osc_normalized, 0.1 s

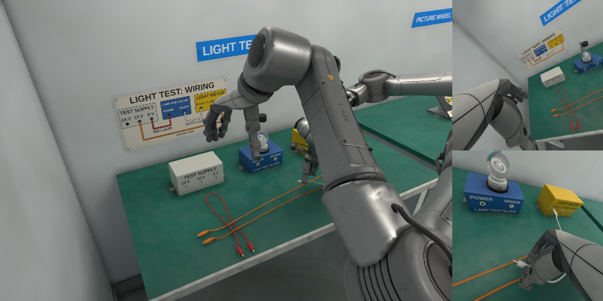R 544 53 48, -3 28 -96, 50 -83 -25, 0, tips 18 42 122, 19 63 123, 7 48 68, -11 46 60. L 448 505 453, 0 0 -100, -100 0 0, 104, tips 9 10 133, 25 -112 135, 7 -113 135, -11 -113 131. Base. Camera 45 898 777, 64 -57 -52, -68 -73 -4

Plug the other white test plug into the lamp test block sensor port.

[0.032, -0.009, -0.001, 0.032, 0.015, -0.104, 1.00, 0.000, 0.000, 0.000, 0.000, 0.000, 0.000, 0.000, 0.000, 0.000, 0.000, 0.000, 0.000, 0.000, 0.000, 0.000, 0.000, 0.000, 0.000, -1.00, 0.000, 0.000, 0.000, 0.000, 0.000, 0.000, 0.000, 0.000, 0.000, 0.000, 0.000, 0.000, 0.000, 0.000, 0.000]
